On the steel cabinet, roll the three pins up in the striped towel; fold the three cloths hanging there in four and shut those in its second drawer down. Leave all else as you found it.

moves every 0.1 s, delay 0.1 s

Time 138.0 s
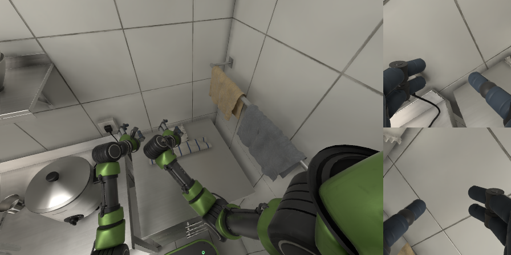C548 R472649386485526595417444503049t500466646i512532647m488532647e526656279 L424648377477528593579561501049t500534646i512467646m488468647e439657248 E480548

R484478481515506517500 L483479490512506517500
R485478480514505517500 L484480489511506518500
R485479479514504517500 L485480489511506518500
R486480478514504518500 L486481488510506518500
R487480477514504518500 L487481487510505518500
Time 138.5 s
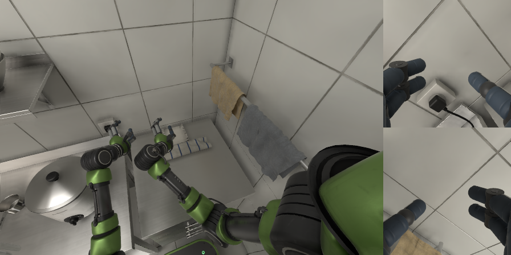C548 R465640378489503599432427495049t500466646i512532647m488532647e526657276 L417640374482508598562578505049t500534646i512467646m488468647e439658243 E480548

R488481476513504518500 L488482486509505519500
R490481475513503519500 L489483486509505519500
R490482474513503519500 L489482485509505520500
R491483474512502519500 L490484485509504520500
R492485473512502519500 L491484484508504520500
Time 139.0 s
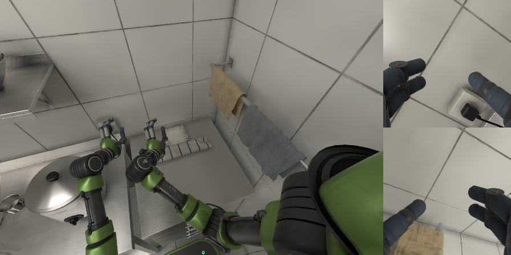C548 R461632369496483599453413483049t500466646i512532647m488532647e525657272 L413632369489492599540591512049t500534646i512467646m488468647e439659238 E480548

R493486473511502519500 L492485484508504519500
R494488476509501517500 L493488485506503517500
R496491481507501514500 L496491488505502513500
R498494488 L498494492503501509500
R500497493503500505500
